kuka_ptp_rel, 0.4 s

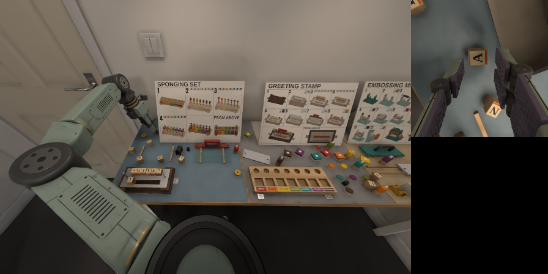R joints -68 98 90 69 69 86 17, 779 286 64, 12 -23 -97, -33 -92 18, 35. Torso joints 608. Base. Head 0 46. Camera 236 0 539, 70 0 -72, 0 -100 0

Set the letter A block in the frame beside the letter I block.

PTP_REL {A1 0.35, A2 -1.39, A3 1.07, A4 0.59, A5 1.00, A6 -1.78, A7 -0.86}
